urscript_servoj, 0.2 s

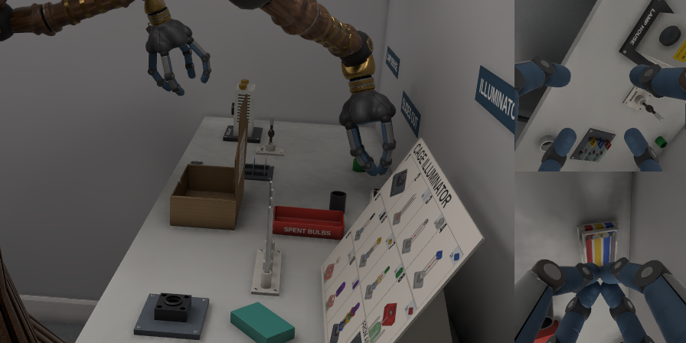R joints 29 56 -89 53 41 -75 118, 817 -322 84, 11 -32 -94, 11 -94 33, 7, tips 0 -14 179, 13 0 178, 0 13 179, -13 0 179. L joints -73 -24 56 127 10 -90 -104, 543 230 190, 40 -1 -92, 59 77 25, 89, tips 0 55 179, 55 0 179, 0 -55 179, -55 0 179. Torso joints 628. Base. Camera -120 -1523 565, 43 84 -32, 90 -44 5
servoj([0.5008, 0.9803, -1.5576, 0.9195, 0.7167, -1.3063, 2.0523]) # right
rq_move(245) # right
set_thumb([0.000, -0.014, 0.179]) # right
set_index([0.013, 0.000, 0.178]) # right
set_middle([0.000, 0.013, 0.179]) # right
set_ring([-0.013, 0.000, 0.179]) # right
servoj([-1.2703, -0.4148, 0.9695, 2.2098, 0.1832, -1.5673, -1.8205]) # left
rq_move(138) # left
set_thumb([0.000, 0.055, 0.179]) # left
set_index([0.055, 0.000, 0.179]) # left
set_middle([0.000, -0.055, 0.179]) # left
set_ring([-0.055, 0.000, 0.179]) # left
set_torso([0.628])
set_base([0.000, 0.000, 0.0000])

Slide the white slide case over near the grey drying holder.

servoj([0.4671, 0.9652, -1.5407, 0.8216, 0.7172, -1.2455, 2.0130]) # right
rq_move(247) # right
set_thumb([0.000, -0.012, 0.179]) # right
set_ring([-0.013, 0.000, 0.178]) # right
